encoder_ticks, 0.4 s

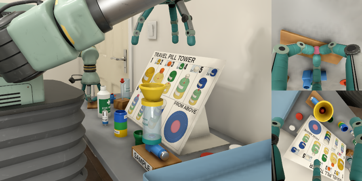R joints 119 42 -82 108 -112 138 110, 402 -200 324, 0 0 -100, 0 100 0, 142, tips 0 -82 147, 71 41 147, -71 41 147. L joints 105 61 -124 98 -109 81 124, 474 406 14, 0 0 -100, -39 92 0, 12, tips 0 14 133, 12 -7 132, -12 -7 132. Torso joints 334. Base. Camera -51 -686 340, 57 79 -22, 81 -59 0
3403,2528,1111,3277,769,3617,3296,142,0,-82,147,71,41,147,-71,41,147,3239,2742,640,3160,811,2967,3455,12,0,14,133,12,-7,132,-12,-7,132,334,0,0,2048

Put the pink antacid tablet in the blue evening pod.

3403,2528,1111,3278,770,3617,3296,142,0,-82,147,71,41,147,-71,41,147,3276,2745,641,3197,806,3005,3453,0,0,12,131,10,-6,130,-9,-5,130,334,0,0,2048
